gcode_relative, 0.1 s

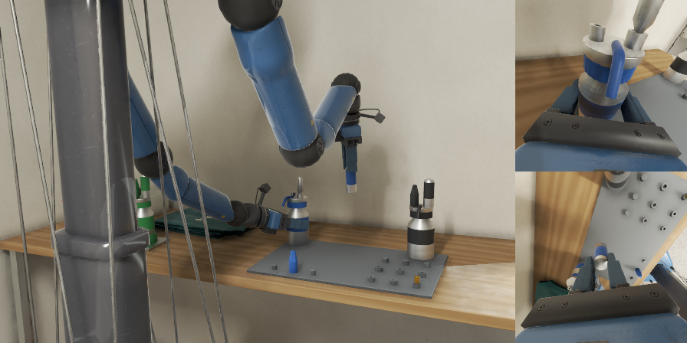R 618 -203 1106, 14 0 -99, -80 -59 -11, 26. L 657 -15 915, 83 -49 -26, -51 -86 0, 71. Base. Camera -774 -730 1338, 85 51 -16, 51 -86 -3

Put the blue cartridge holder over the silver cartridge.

T1 G91 G1 X5.4 Y25.2 Z7.6 A-0.9 B-0.1 C9.1 S16.5
T2 G91 G1 X0.0 Y0.0 Z0.0 A0.0 B0.0 C0.0 S59.8
